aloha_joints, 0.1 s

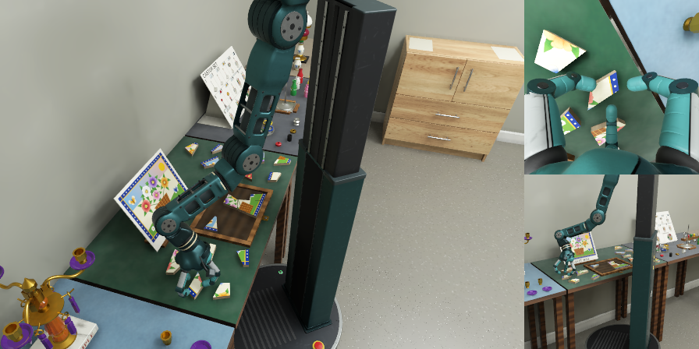R joints -13 10 59 22 -98 19, 364 122 32, 14 15 -98, 97 -23 10, 50, tips 0 -33 138, 29 17 138, -28 16 138. Torso joints 835. Base. Camera 423 783 952, -30 -73 -62, -93 36 2
[-0.221, 0.180, 1.034, 0.381, -1.703, 0.339, 0.33, 0.000, -0.033, 0.138, 0.029, 0.017, 0.138, -0.028, 0.016, 0.138, 0.835, 0.000, 0.000, 0.000]

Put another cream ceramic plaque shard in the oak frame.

[-0.214, 0.189, 0.994, 0.381, -1.672, 0.319, 0.34, 0.000, -0.033, 0.138, 0.029, 0.017, 0.138, -0.028, 0.017, 0.138, 0.835, 0.000, 0.000, 0.000]
